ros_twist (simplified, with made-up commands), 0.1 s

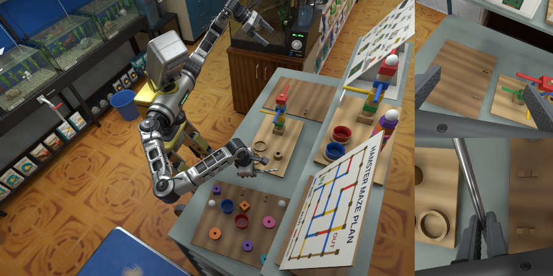R 496 -216 97, 24 18 -95, 19 -97 -14, 9. L 434 319 408, 77 0 -64, 1 -100 0, 110. Base. Camera 647 -769 1010, -34 57 -75, 92 35 -16

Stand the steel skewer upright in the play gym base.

right_twist: {linear: {x: 0.016, y: 0.092, z: 0.055}, angular: {x: 0.22, y: -0.60, z: 0.30}}
right_gripper: {position: 0.000}
left_twist: {linear: {x: 0.000, y: 0.000, z: 0.000}, angular: {x: 0.00, y: 0.00, z: 0.00}}
left_gripper: {position: 0.110}
cmd_vel: {linear: {x: 0.000, y: 0.000}, angular: {z: 0.00}}
